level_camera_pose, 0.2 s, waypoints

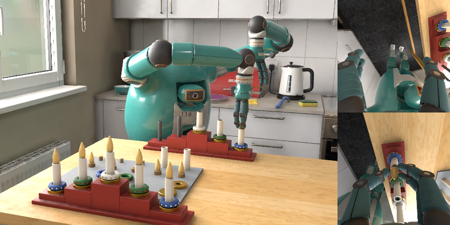R 272 337 1473, 0 100 1, -40 1 -92, 17, tips 0 -18 145, 12 16 146, -12 16 146. L 361 216 1705, 1 100 -1, -66 0 -75, 126, tips 0 75 145, 12 -74 147, -12 -74 147. Base. Camera 467, 0 20 98, 100 -1 0
R568584618500600501460501408017t500500500i500500500m500500500 L590554676501600499434500425126t500500500i500500500m500500500 B500500500

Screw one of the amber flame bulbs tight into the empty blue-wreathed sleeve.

R568584618499600501507501400017t500501500
